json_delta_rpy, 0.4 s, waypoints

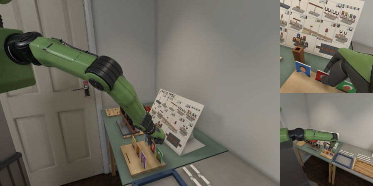R 279 -594 74, 23 27 -94, 58 -81 -9, 5, tips 15 33 125, 15 62 126, 7 44 74, -9 40 66. Base. Camera -411 -730 558, 92 27 -28, 27 -96 -3

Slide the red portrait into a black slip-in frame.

{"arm": {"position": {"x": -0.1, "y": 0.0, "z": -0.1}, "rotation": {"roll": 0.0, "pitch": -0.1, "yaw": 0.0}, "grip": 0.00, "thumb": {"thumb_x": 0.2, "thumb_y": 8.6, "thumb_z": 0.1}, "index": {"index_x": 1.4, "index_y": -9.4, "index_z": 0.2}, "middle": {"middle_x": -0.8, "middle_y": -0.3, "middle_z": -0.7}, "ring": {"ring_x": 0.0, "ring_y": 0.4, "ring_z": -0.4}}}
